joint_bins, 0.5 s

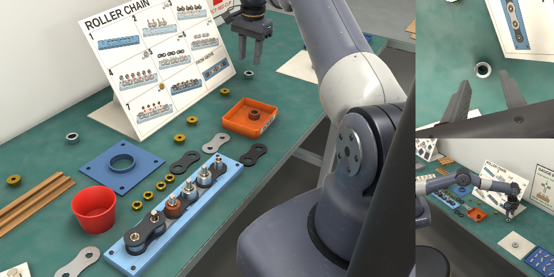R joints 20 77 22 0 82 51, 695 -228 66, -1 1 -100, 95 32 0, 42. Torso joints 505. Base. Camera -181 416 593, 69 -40 -61, -50 -87 0

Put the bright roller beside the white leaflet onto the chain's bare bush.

128 139 136 128 110 128 97 128 128 128 128
